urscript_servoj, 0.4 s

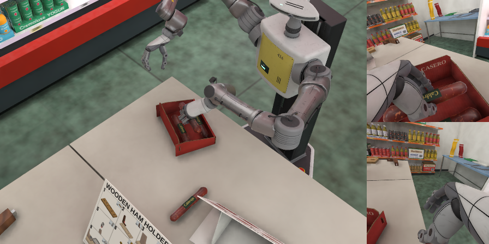R joints 124 93 -122 120 -108 37 -89, 583 -282 163, 23 42 -88, 94 -34 9, 47, tips 14 20 134, 25 82 135, 6 82 135, -12 83 131. L joints 91 53 -78 113 -118 57 -90, 571 -10 82, -2 -36 -93, -99 14 -3, 26, tips 15 -27 134, 25 -69 136, 6 -70 135, -12 -69 131. Torso joints 604. Base. Camera 1235 1050 1512, -33 -55 -76, -86 51 0
servoj([2.1677, 1.6153, -2.1232, 2.0860, -1.8818, 0.6504, -1.5498]) # right
rq_move(140) # right
set_thumb([0.014, 0.020, 0.134]) # right
set_index([0.025, 0.082, 0.135]) # right
set_middle([0.006, 0.082, 0.135]) # right
set_ring([-0.012, 0.083, 0.131]) # right
servoj([1.5828, 0.9173, -1.3609, 1.9739, -2.0512, 0.9884, -1.5724]) # left
rq_move(191) # left
set_thumb([0.015, -0.027, 0.134]) # left
set_index([0.025, -0.069, 0.136]) # left
set_middle([0.006, -0.070, 0.135]) # left
set_ring([-0.012, -0.069, 0.131]) # left
set_torso([0.604])
set_base([0.000, 0.000, 0.0000])

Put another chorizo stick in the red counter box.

rq_move(139) # right
set_thumb([0.013, 0.019, 0.134]) # right
set_index([0.024, 0.082, 0.135]) # right
set_middle([0.006, 0.083, 0.135]) # right
servoj([1.5250, 0.8895, -1.3812, 1.9818, -2.1432, 0.9772, -1.5297]) # left
rq_move(228) # left
set_thumb([0.012, -0.055, 0.125]) # left
set_index([0.024, -0.054, 0.131]) # left
set_middle([0.006, -0.062, 0.132]) # left
set_ring([-0.012, -0.064, 0.129]) # left
set_base([0.000, 0.000, -0.0001])
